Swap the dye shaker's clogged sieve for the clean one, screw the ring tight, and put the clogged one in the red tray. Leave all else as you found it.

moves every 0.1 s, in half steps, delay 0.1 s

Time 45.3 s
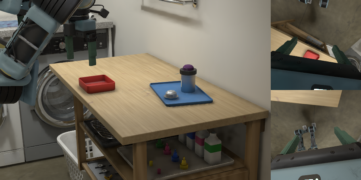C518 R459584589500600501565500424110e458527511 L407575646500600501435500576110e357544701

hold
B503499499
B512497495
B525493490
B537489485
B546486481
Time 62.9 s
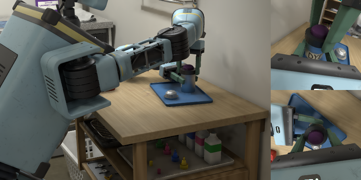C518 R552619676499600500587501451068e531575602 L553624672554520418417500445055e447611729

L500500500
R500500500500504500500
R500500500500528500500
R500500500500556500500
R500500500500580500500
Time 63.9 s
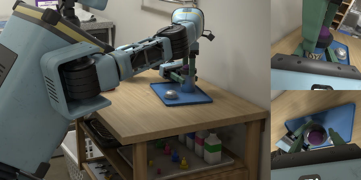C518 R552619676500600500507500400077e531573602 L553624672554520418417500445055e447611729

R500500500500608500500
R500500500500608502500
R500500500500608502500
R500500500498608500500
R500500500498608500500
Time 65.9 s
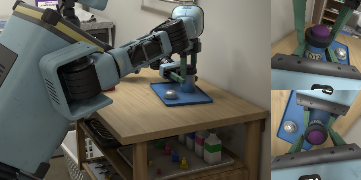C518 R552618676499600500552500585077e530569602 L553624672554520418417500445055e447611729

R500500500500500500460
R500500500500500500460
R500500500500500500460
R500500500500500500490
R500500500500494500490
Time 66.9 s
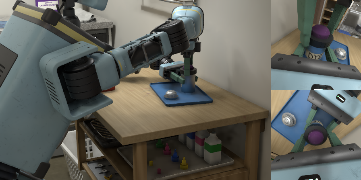C518 R552618676499600500516500599065e529570602 L553624672554520418417500445055e447611729

R500500500502392499500
R500500500502392500500
R500500500502392500500
R500500500502390500500
R500500500502390500500
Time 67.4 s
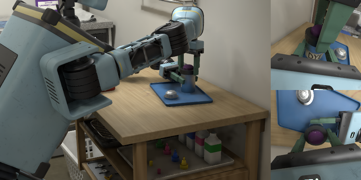C518 R552618676500600500432500573065e530571602 L553624672554520418417500445055e447611729

R500500500502392500500
R498500500500392500500
R498500500500392500500
R498500500501392502500
R498500500501390502500e502496499
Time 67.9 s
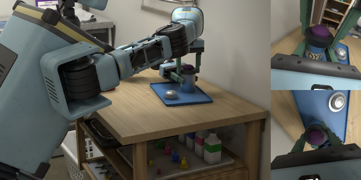C518 R551618676500600500405500470065e530573602 L553624672554520418417500445055e446611729

R498500500501390502500
R498500500500392500500
R499500498500392500500
R499500498500392502500
R500500498500392502500
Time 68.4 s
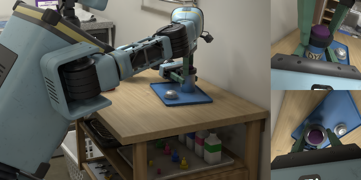C518 R551618676500600500477501403065e531573602 L553624672554520418417500445055e446612729

R500500498500392500500
R500500498500392500500
R500500498500392500500
R500500498500398500500
R500500498498436500500
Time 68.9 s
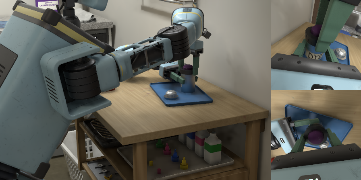C518 R551618676500600501571501430065e531574601 L553624672554520418417500445055e447611729

R499500498498478500500
hold
hold
R500500500498500501512
hold
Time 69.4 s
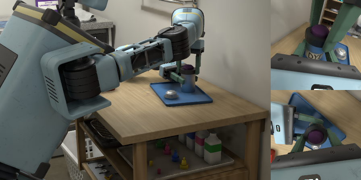C518 R551618675500600501588500453065e531574601 L553624672554520418416500445055e447612729

hold
R500500500500502500500
R500500500500506500500
R500500500500528500500
R500500500500554500500
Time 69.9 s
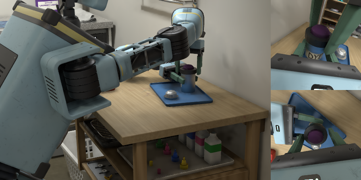C518 R551618675499600500587500451077e531574602 L553624672554520418417500445055e447612729

R500500500500580500500
R500500500500598500500
R500500500498606500500
R500500500498608500500
R500500500500608500500
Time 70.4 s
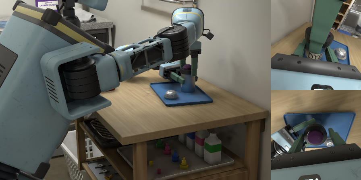C518 R551618675500600500529500404077e531574602 L553624672554520418417500445055e447612729

R500500500500608500500
R500500500500606500500e500490500
R500500500500606500500
R500498500500608500500
R500500500498608500500
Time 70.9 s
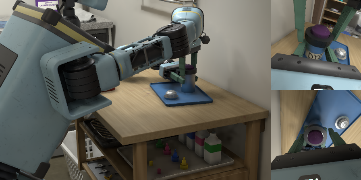C518 R551618675500600500434500425077e531572602 L553624672554520418417500445055e447611729

R500500500498606500500
R500500500500608500500
R500500500500608500500
R500500500500608500500
R500500500500606500500
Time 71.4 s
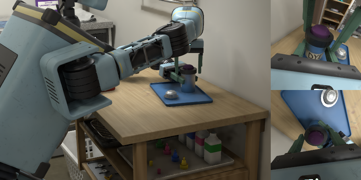C518 R551618675500600500402500518077e530571602 L553624672554520418417500445055e447611729

R500500500500606500500
R500500500500608500500
R500500500498608500500e495490505
R500500500498608500500 Le501492502
R500500500500608500500
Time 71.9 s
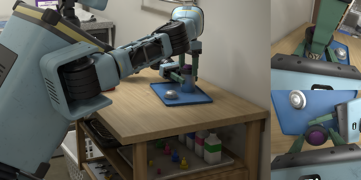C518 R551618675500600500464500593077e530570602 L553624672554520418417500445055e447612729

R500498500500608500500
R500500500500600500500
R500500502500562500500
R500500500500522502500
hold
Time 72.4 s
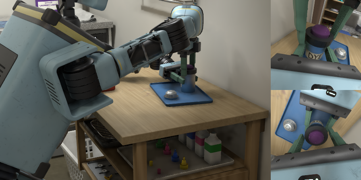C518 R551618676500600500548500588077e529568602 L553624672554520418417500445055e447610729

hold
R500500500500498500460
R500500500500500500460
R500500500500500500460
R500500500500500500490
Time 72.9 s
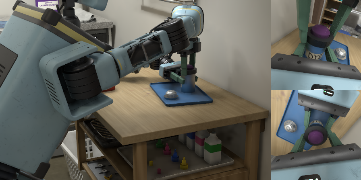C518 R551618676499600500550500587065e529569602 L553624672554520418416500445055e447610729

R500500500500486500490
R500500500500460500490
R500500500500430500500
R500500498500408500500
R500500498500398500500
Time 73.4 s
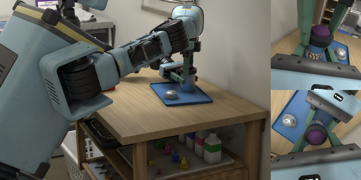C518 R551618676499600500522500598065e529569602 L553624672554520418417500445055e447610729

R500500498502394500500
R500500498502392500500
R500500498500392500500
R500500498500392500500
R500500498500392500500
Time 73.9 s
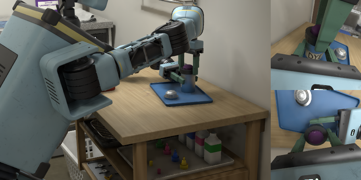C518 R552618676500600500430500571065e530571602 L553624672554520418417500445055e447610729

R500500498502392500500
R500500498500392500500
R500500498500392500500
R500500498500394502500
R500500498500392502500
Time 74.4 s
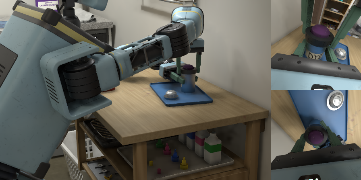C518 R552618676500600500403500477065e530572602 L553624672554520418417500445055e447610729

R500500498500392500500
R500500498500392500500
R500500500500392502500
R500500500500392500500
R500500500500392500500
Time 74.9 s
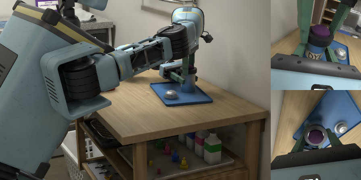C518 R552618676500600501459501409065e531573602 L553624672554520418417500445055e447610729

R500500498500392500500
R500500498498394500500e497494505
R500500498498394500500
R500500500498392500500
R500500500500416500500
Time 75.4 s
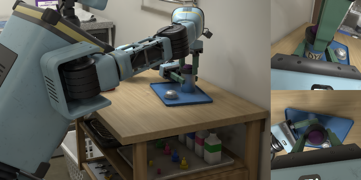C518 R552618676500600501564501423065e531573602 L553624672554519418417500445055e447610729

R500500498500460500500
hold
R500500500498498500500
hold
hold
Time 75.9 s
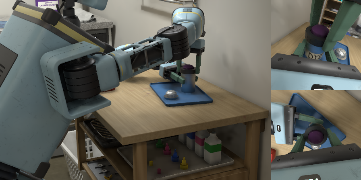C518 R552618676500600501588501453065e531574602 L553624672554520418417500445055e447610729

R500500498500500500512
hold
hold
hold
R498500501498516500500
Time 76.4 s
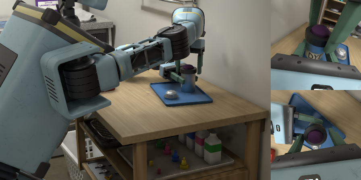C518 R552618676500600501588501453077e531574602 L553624672554520418417500445055e447610729

R500500500498542500500
R500500500500568500500
R500500500500590500500
R500500500500602500500
R500500500500608500500
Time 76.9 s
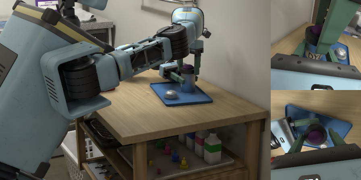C518 R552618676500600500557500418077e530573602 L553624672554520418417500445055e447610729

R500500500500608500500
R500500500500608500500
R500500500500606500500
R500500500498608501500
R500500500500608502500
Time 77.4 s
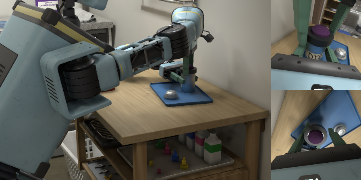C518 R551618676500600500460500409077e530573602 L553624672554520418417500445055e447610729

R500500500500608500500
R500500498498606500500e500490498
R500500500498606500500
R500498500500608500500
R500500500500608500500
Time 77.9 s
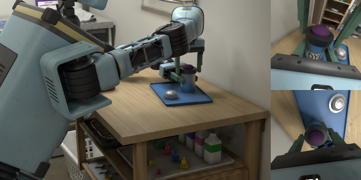C518 R552618676500600500401500486077e530571602 L553624672554520418417500445055e447610729

R500500500498608500500
R500500500498606500500
R500500500500606500500
R500500500500608500500
R500500500500608500500
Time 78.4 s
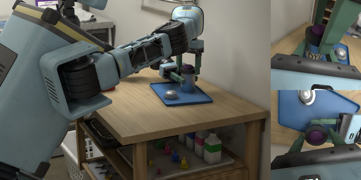C518 R551618676500600500436500577077e530571602 L553624672554520418417500445055e447610729

R500500500498608500500e495488497
R500500498498608500500
R500500500500608500500
R500500500500584500500
R500500500500540502500
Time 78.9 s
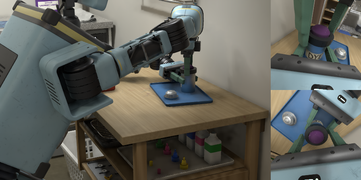C518 R552618676500600500533500594077e529568602 L553624672554520418417500445055e447611729

hold
hold
R500500500500498500460
R500500500500498500460
R500500500500500500460
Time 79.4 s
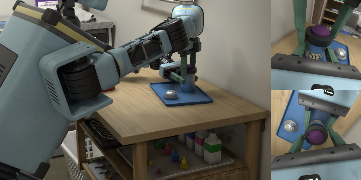C518 R552618676499600500549500587073e529568602 L553624672554520418417500445055e447610729

R498500500500500500490
R498500500500496500490
R500500500500472500490
R502500500500444500500
R502500500500420500500
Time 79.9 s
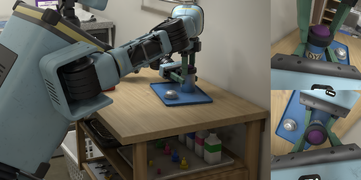C518 R552618676499600500541500591065e529568602 L553624672554520418417500445055e447611729

R500500500500402500500
R500500500500394498500
R500500500502392500500
R500500498502394500500
R500500498502394500500
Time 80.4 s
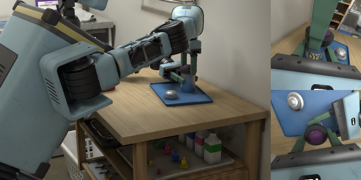C518 R552617676500600500454500589065e529570602 L553624672554520418417500445055e447610729

R500500498500392500500
R500500500500392500500
R500500500500392500500
R500500498500392500500
R500500498500392500500
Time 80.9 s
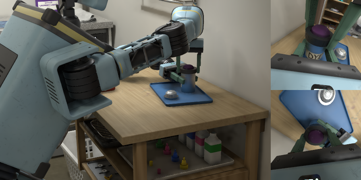C518 R552617676500600500400500508065e530572602 L553624672554520418417500445055e447610729

R500500498500392502500
R500500498500392502500
R500500498500394500500
R500500498500394500500
R500500498500392502500
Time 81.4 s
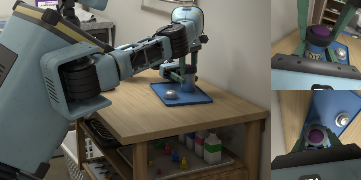C518 R551617676500600500441500419065e530573602 L553624672554520418417500445055e447610729

R500500498500392500500
R500500498500392500500
R500500498500392500500
R500500500498392500500
R500500500498392500500
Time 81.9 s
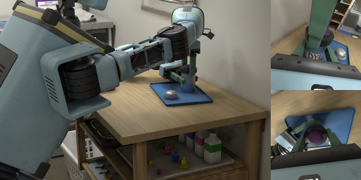C518 R552617676500600501529501404065e531574602 L553624672554520418417500445055e447610729

R500500500500400500500
R500494500502438500500
R500486500500478500500
R500488500
hold
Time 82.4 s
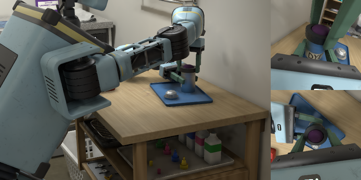C518 R552616675500600500588500453065e530574602 L553624672554520418417500445055e447610729

hold
R500492500 L500500500500500500523
R500482500
R500468498 L500494500503500503500
R500460490 L500488500509500506500
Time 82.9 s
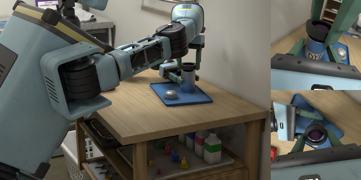C518 R552613675500600500588500453065e530572603 L553624672554520418417500445077e447611729

R499456469e515470464 L500482500518500512500
R498460446 L500484500526500519500
R499468419 L500482500534502522500
R495478400 L500484500541502526500
R496484388 L501488502544500529500
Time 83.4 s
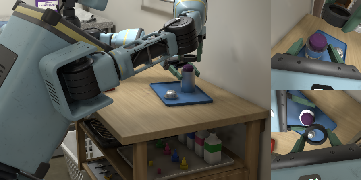C518 R551603661500600500588500453065e536566591 L553620673548546426416500445078e450595730

R495486382 L500490502544500529500
R495486382 L499492504544500529500
R495486382 L497490505544500529500
R495486382e507500386 L497490505544500529500
R495486384e498500388 L497488505544500531500
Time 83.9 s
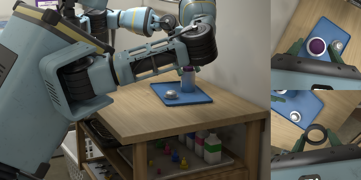C518 R550599629500600500588500453065e545566559 L553617674530584454416500445078e460571720

R495488394e493506402 L497486505544500531500
R497492411e489506417 L496488507544500529500
R498492438e489502442 L498486508540500524500
R499494461e493504468 L497488505532500520500
R500498484 L497494503523500516500
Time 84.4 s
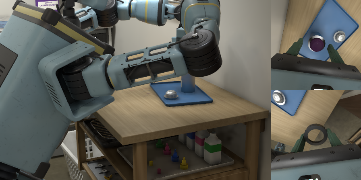C518 R548596606500600500588500453065e543567534 L552614675506599491417500445078e472560698

R499500496 L500494502514502510500
hold
L500500500502500500500
hold
L500500500
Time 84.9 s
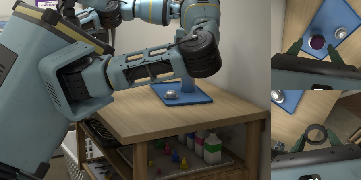C518 R548596604499600500588500453065e542568532 L551613675500600500416500445078e475560690

L500500500500500500460
L499504498
L499508496
L499506496
hold
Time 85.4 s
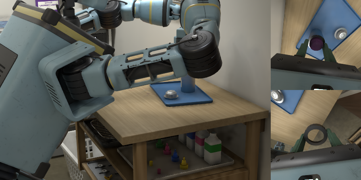C518 R548596604499600500588500453065e542568532 L551614675500600500416500445040e475561690

L500498500
L500494500
L498484501
L494476501
L476472505
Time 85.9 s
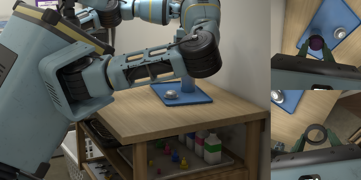C518 R548596604499600500588500453065e542568532 L551611675500600500416500445040e475560690

L456474510
L434484517e446450561
R500500500 L415496519498500501500e434460577
L398506521e425478591
L390514523e421502598
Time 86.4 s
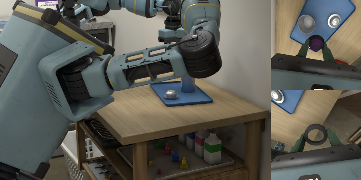C518 R548596604499600500588501453065e542568532 L534608679500600500416500445040e464550703

L385520524e421524598
L385524524e419530588
L387524524e417536579
L387524524e416534568
L385526524e411536561
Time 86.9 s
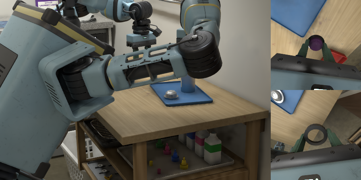C518 R548596604499600500588501453065e542568532 L503613686501600500416501445040e441555728

L385524524e409542554
L387524526
L389526527
L398524523
L409520519e415548521
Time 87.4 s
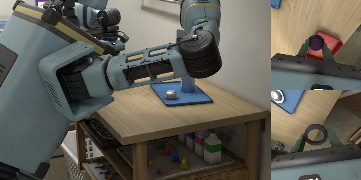C518 R548596604499600500588501453065e542568532 L472620693501600500416501445040e415564742

L435514515e433540515
L458510511e458520504
L480504506
hold
L500500500
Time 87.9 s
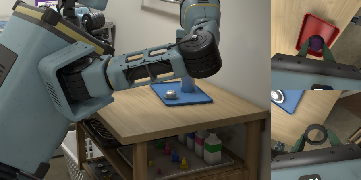C518 R548596604499600500588500453065e542568532 L459623696500600500416500445040e399572745

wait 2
L500506500
L500514500
L502526500
L501538502
L501540502
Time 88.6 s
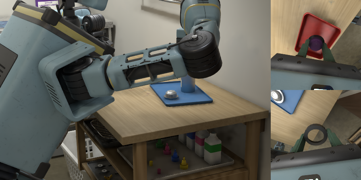C518 R548596604499600500588500453065e542568532 L460626696500600500416500445040e399574745

L501534502
L500522500
L500510500
L500504500
hold
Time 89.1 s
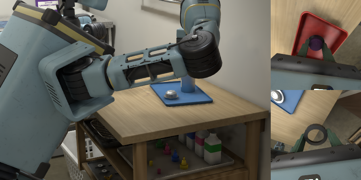C518 R548596604499600500588500453065e542568532 L460634697500600500416500445040e400577746

hold
L500502500498500500526
hold
L500502500500500500500
L500500500
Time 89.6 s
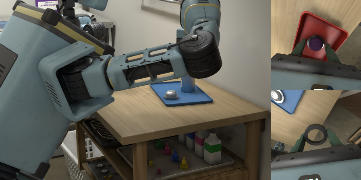C518 R548596604499600500588500453065e542568532 L460634697500600500416500445061e399577746

L500496500
L500486500
L502476499
L512464495500502500500e513478497
L528460486500506500500e534466494
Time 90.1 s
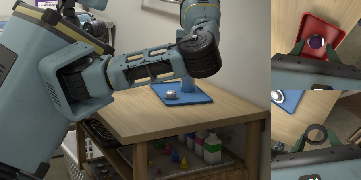C518 R548596604499600500588500453065e542568532 L460630696500600500416500445066e400576745

L547466474500510500500
L567476462500514500500
L588488451500518500500
L599500446500520500500
L602502444500520500500e617486458
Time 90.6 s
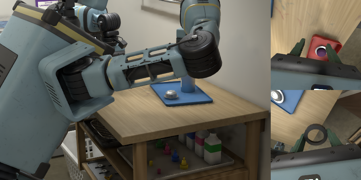C518 R548596604500600500588500453065e542568532 L478623687500600500410500456066e419568742

L602500444500520498500e606486451
L602500444500520498500e599494448
L602502444500520500500e596504441
L602502444500520498500e590504435
L599504446500520498500e583504429
